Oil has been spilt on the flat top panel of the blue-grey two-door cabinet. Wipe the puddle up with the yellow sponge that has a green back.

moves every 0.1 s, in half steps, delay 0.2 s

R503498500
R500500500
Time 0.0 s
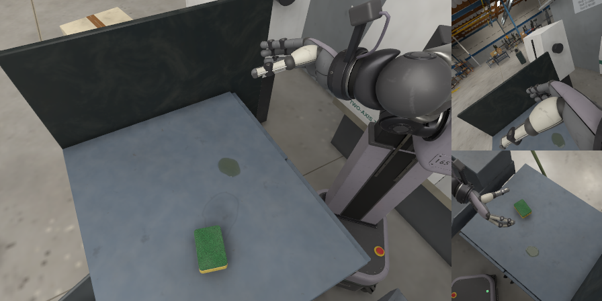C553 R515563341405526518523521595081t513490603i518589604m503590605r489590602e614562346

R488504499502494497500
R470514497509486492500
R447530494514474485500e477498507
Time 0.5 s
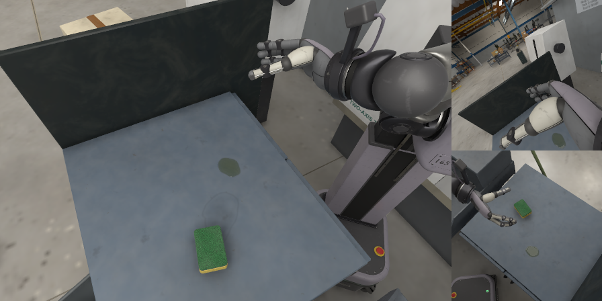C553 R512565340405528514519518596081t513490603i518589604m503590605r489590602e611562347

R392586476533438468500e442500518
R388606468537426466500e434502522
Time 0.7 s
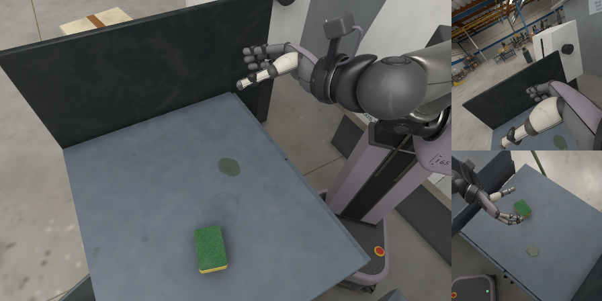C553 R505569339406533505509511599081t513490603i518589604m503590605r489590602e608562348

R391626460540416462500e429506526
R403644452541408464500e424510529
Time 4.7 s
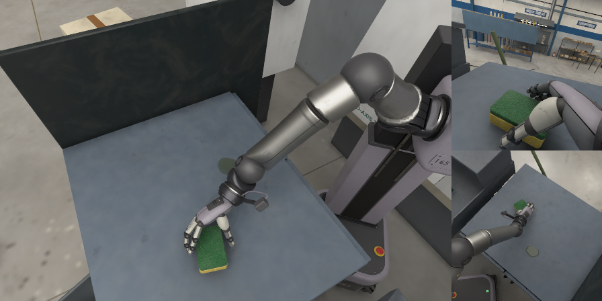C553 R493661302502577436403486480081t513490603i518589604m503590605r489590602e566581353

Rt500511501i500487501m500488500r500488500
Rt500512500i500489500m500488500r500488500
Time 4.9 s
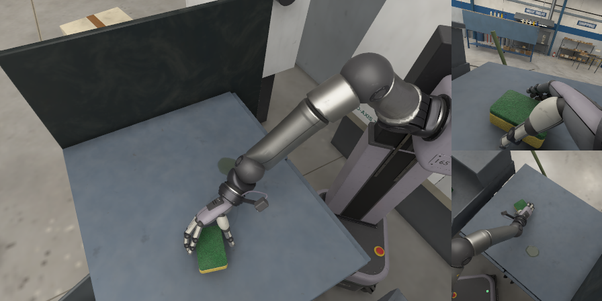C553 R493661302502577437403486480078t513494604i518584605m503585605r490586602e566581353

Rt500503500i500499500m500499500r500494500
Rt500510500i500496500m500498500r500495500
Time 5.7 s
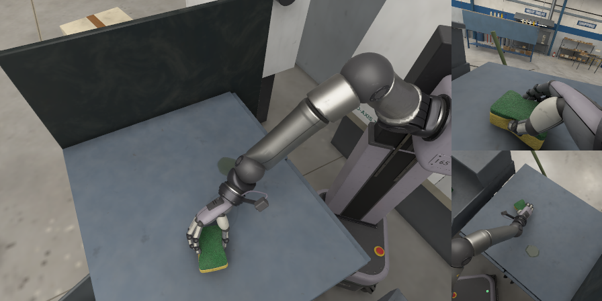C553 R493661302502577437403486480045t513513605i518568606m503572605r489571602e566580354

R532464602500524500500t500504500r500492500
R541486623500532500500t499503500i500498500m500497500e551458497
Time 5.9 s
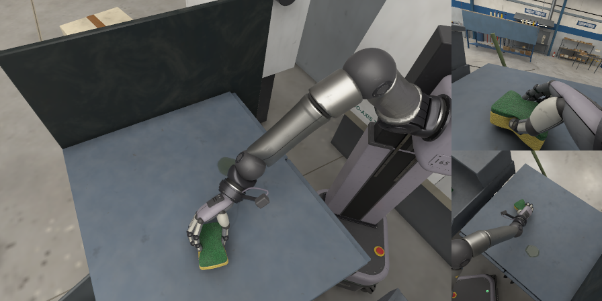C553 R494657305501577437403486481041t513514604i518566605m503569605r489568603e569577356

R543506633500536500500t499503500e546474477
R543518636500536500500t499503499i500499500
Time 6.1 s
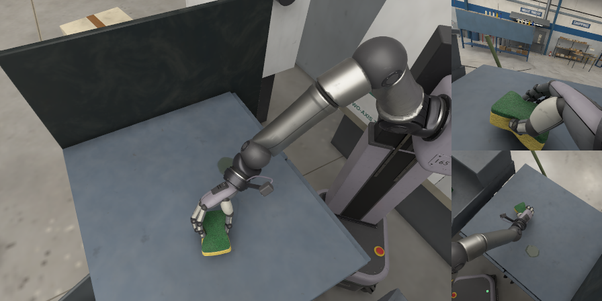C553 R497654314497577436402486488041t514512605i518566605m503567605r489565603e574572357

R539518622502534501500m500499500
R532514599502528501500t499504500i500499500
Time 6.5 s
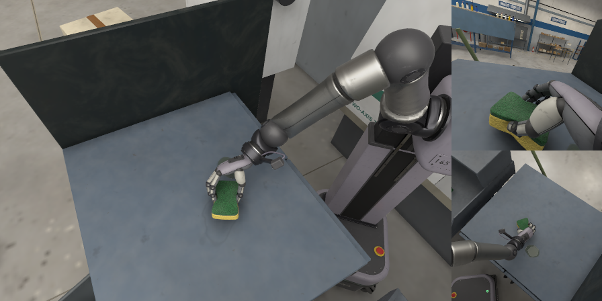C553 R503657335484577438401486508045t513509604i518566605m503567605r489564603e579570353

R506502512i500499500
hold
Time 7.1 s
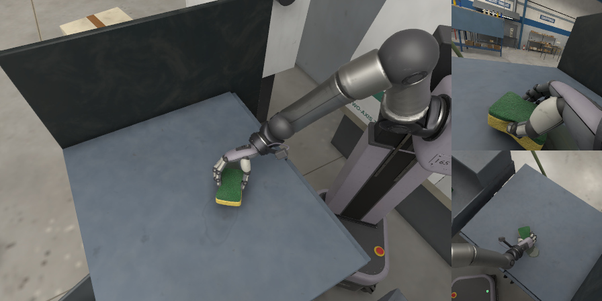C553 R504658341480577439402486515047t513507605i518566605m503567605r489564603e579570353

R512522555e471510528
R515512568e476506527
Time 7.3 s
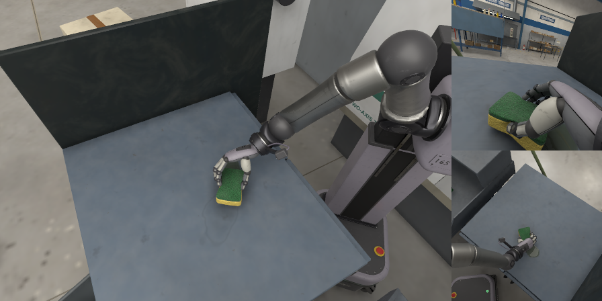C553 R505660343480577440402486515047t513507605i518567605m503567605r489564603e576572353

R518506578e479510514
R518504580e480512510
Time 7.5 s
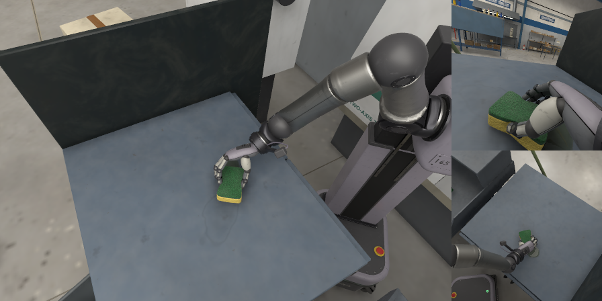C553 R506662348480577439402486515047t513507605i518567605m503567605r489564603e574572356

R517502579m500499500
R518502578
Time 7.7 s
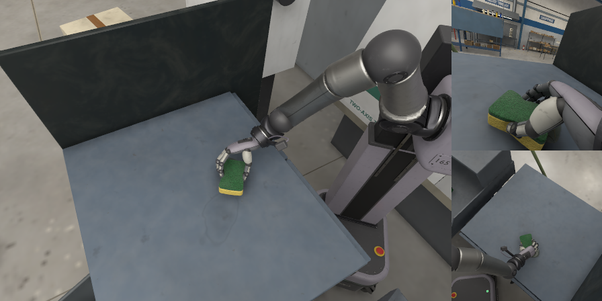C553 R507662354480577439402486514047t514507605i518567605m503567605r489564603e573573356

R517502579
R514502577
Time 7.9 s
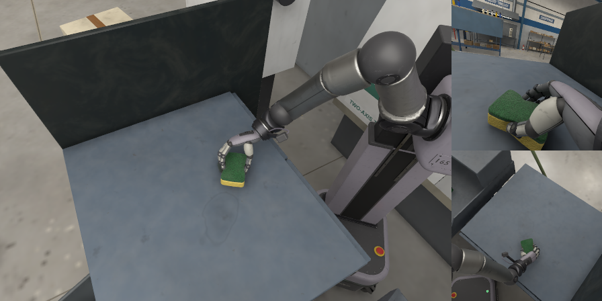C553 R508662361480577439402486514047t514507605i518567605m503567605r489564603e571574358

R504502572m500499500e472520519
R485500554e470528502
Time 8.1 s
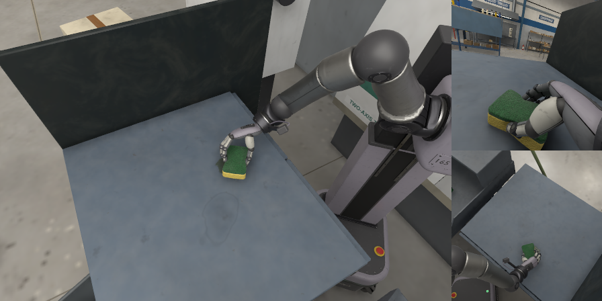C553 R509662367480577439402486514047t514507605i518567605m503567605r489564603e569574361

R468500531e472528496
R460500499
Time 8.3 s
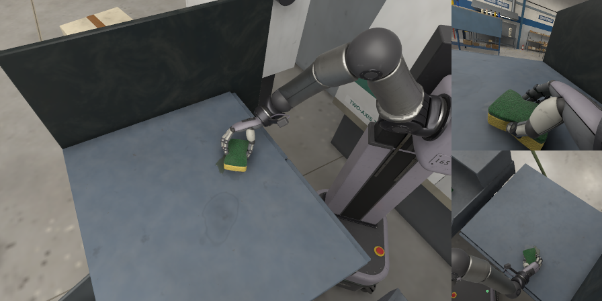C553 R509662373480577439402486515047t514507605i518567605m503567605r489564603e567576362

R461500472
R469500445t499506500
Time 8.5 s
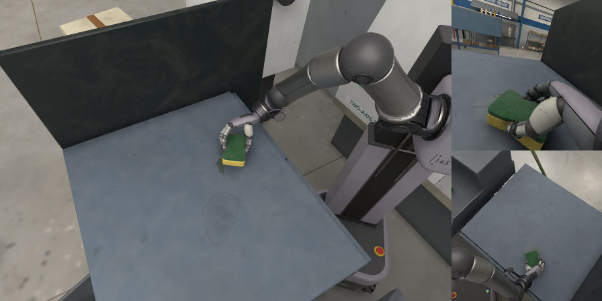C553 R507662376480577439402486514048t514507605i518567605m503567605r489564603e565578361

R476500427
R482500420
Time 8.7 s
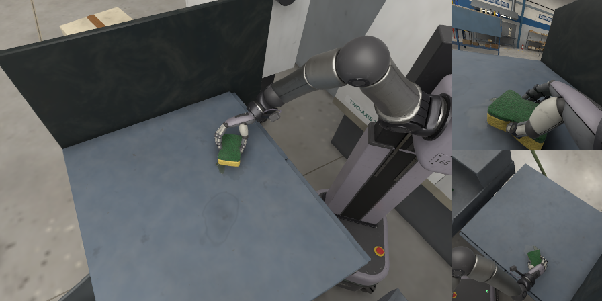C553 R503662373480577439402486515048t514507605i518567605m503567605r489564603e566578360

R484500416
R487498416500498500500
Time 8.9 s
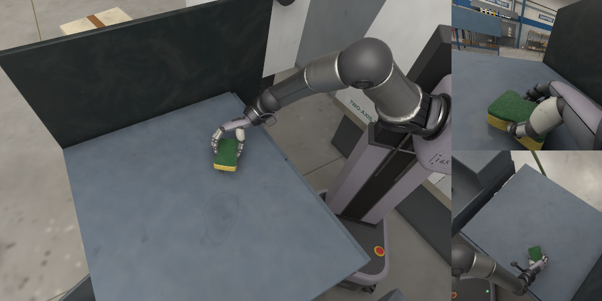C553 R501662368480577440402486515048t514507605i518567605m503567605r489564603e567578357

R487494413500496500500
R487484400500490500500
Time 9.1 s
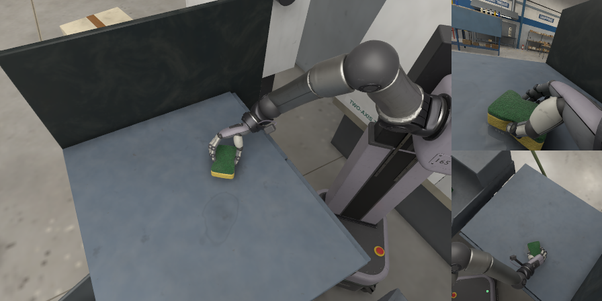C553 R500662361480577440402486515048t514507605i518567605m503567605r489564603e569577354

R486472385500482500500
R486462372500476500500
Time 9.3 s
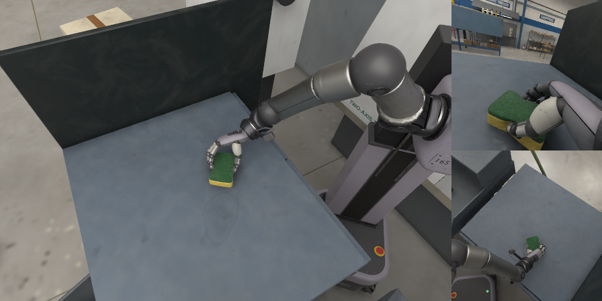C553 R499662354481577439402486513048t514507605i518567605m503567605r489564603e571577351

R487458370500474500500
R490464390500478500500
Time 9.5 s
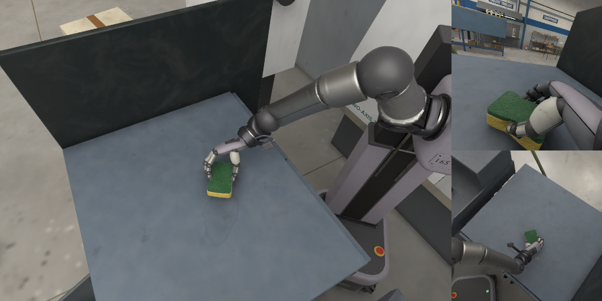C553 R498660344484577438401486508047t514507605i518567605m503567605r489564603e573576349

R493472418499484502500
R496482453
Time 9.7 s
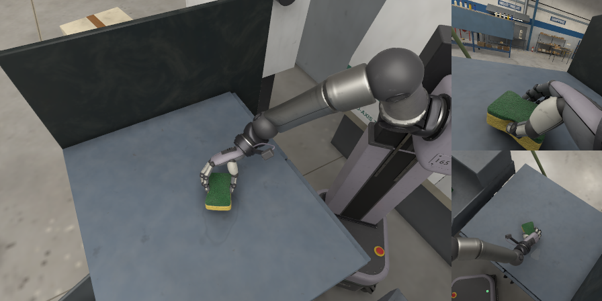C553 R497656333489577438401487501047t514507605i518567605m503567605r489564603e575575347

R499490479
hold
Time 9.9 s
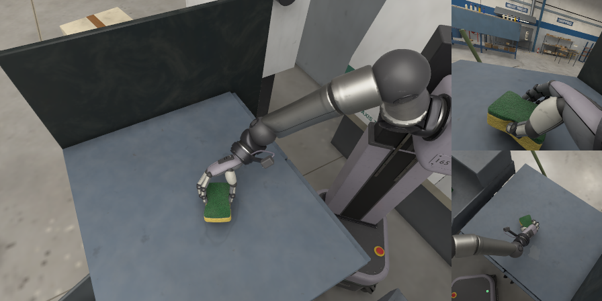C553 R496654327492577437401486496047t514507605i518567605m503567605r489564603e576575346

hold
hold
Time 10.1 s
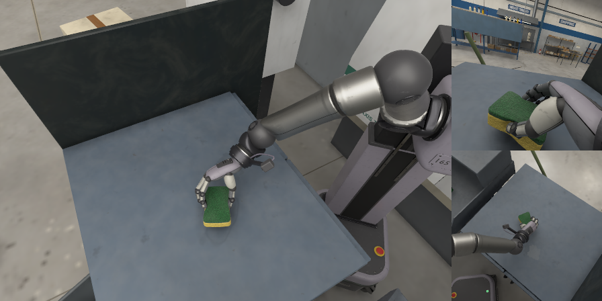C553 R496654325492577437401486495047t514507605i518567605m503567605r489564603e576575346

R500500484500496500500
R499502466500492500500
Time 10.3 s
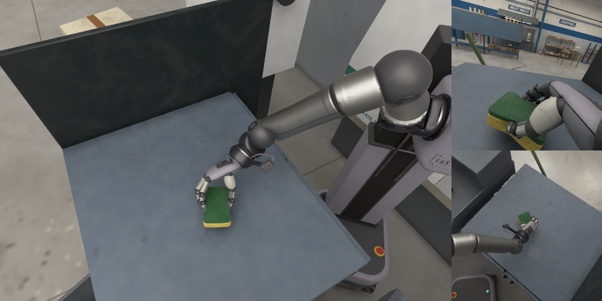C553 R496654325492577437401486495047t514507605i518567605m503567605r489564603e576575346

R495504432500486500500
R492508407500482500500
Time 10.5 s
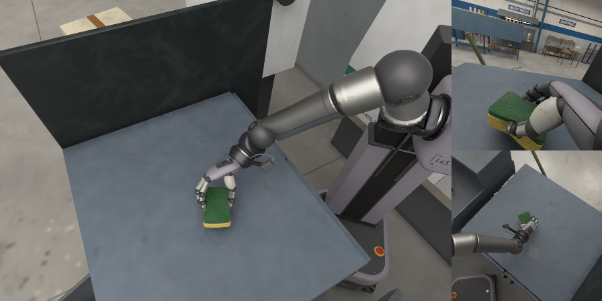C553 R496654324493577437401486494047t514507605i518567605m503567605r489564603e576576346

R489516397500480500500
R491524404500480500500
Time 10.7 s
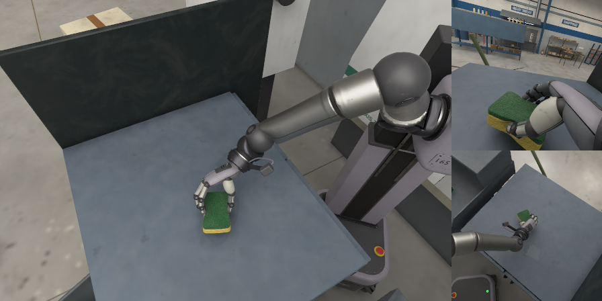C553 R495654318495577436401486490047t514507605i518567605m503567605r489564603e575577344

R493532431
R498534458
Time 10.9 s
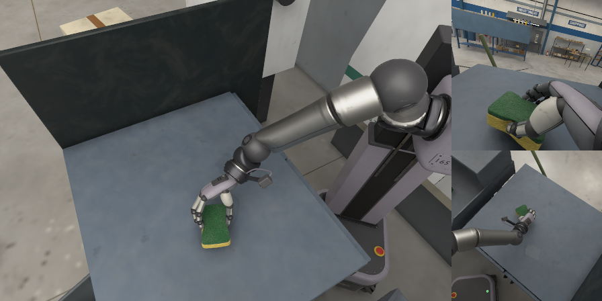C553 R494656309499577436402486484047t514507605i518567605m503567605r489564603e573580342

R500526480
hold
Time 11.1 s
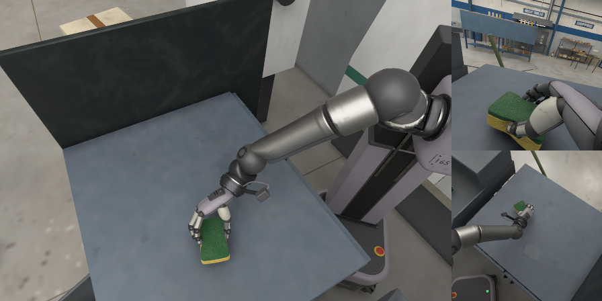C553 R493659304502577436403486480047t514507605i518567605m503567605r489564603e572583341

hold
hold
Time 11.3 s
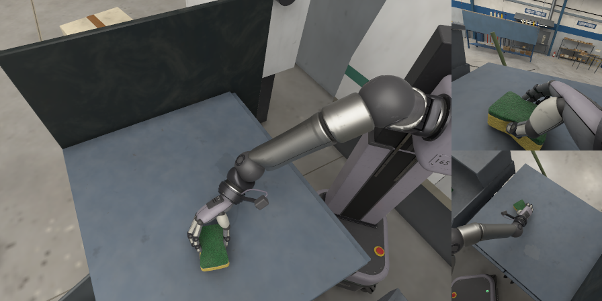C553 R493661302502577436403486480047t514507605i518567605m503567605r489564603e571585340

hold
hold
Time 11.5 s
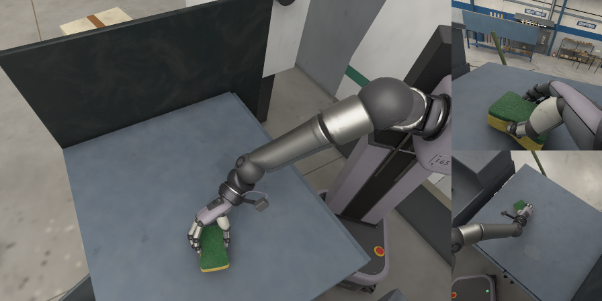C553 R493661302502577436403486480047t514507605i518567605m503567605r489564603e571585340

R502498501t499504500i500501500m500501500r501500500
R502496501t499495501i500509501m500510501r500510501
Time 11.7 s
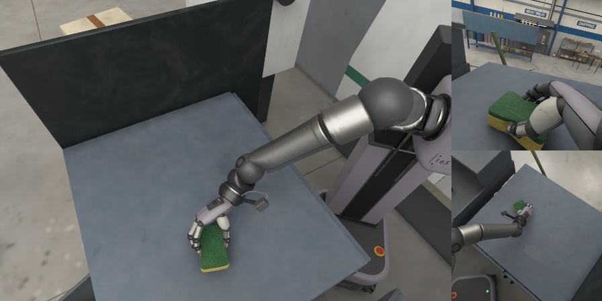C553 R493662302502577436403486480047t514507605i518567605m503567605r489564603e571585340

Rt499486499i500516500m500519500r501517500
R502492501t499484498i500516499m500519499r500520499
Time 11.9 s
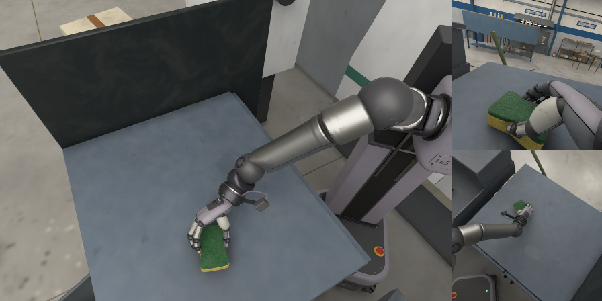C553 R493661302502577436403486480049t514507605i518568605m503568605r489565603e571585340

R502480507t500487498m500513499r500516498
R502464514t500493499i500508499r500511499
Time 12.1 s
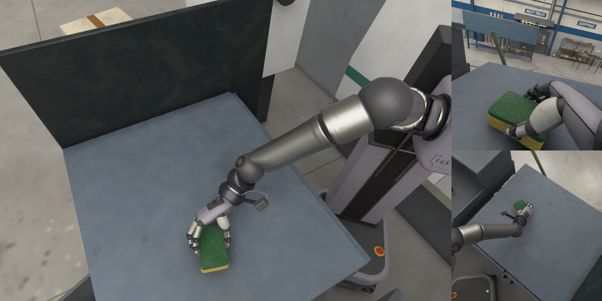C553 R493661302502577436403486480069t513498605i518579606m503581606r489577604e571584340

R501436528t500498500r500505499
R502410540
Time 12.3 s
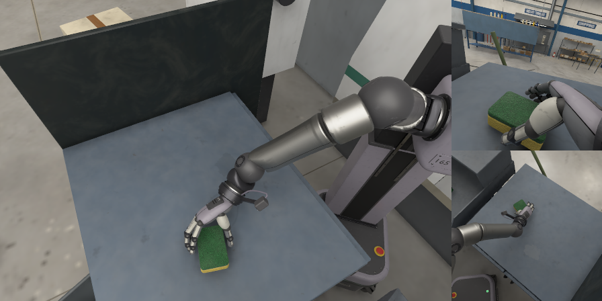C553 R493660303502577436403486480081t513490603i518585605m503589605r489587603e572583341

R501392547
R501388547
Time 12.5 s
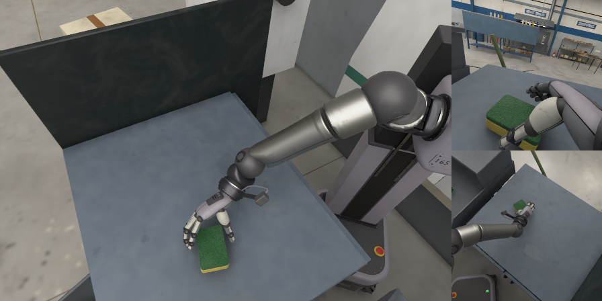C553 R493655305502577436403486480081t513489603i518589604m503590605r489590602e574579343

R502406537
R502430527
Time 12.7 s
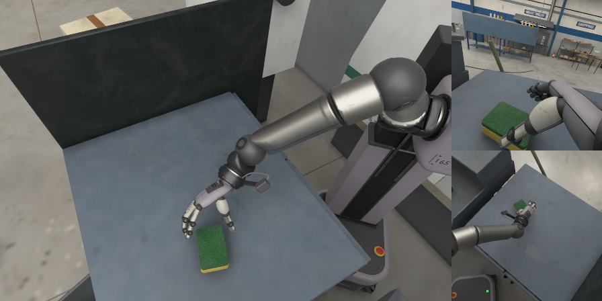C553 R493646309502577436403486480081t513489603i518589604m503590605r489590602e577574347

R502458514
hold
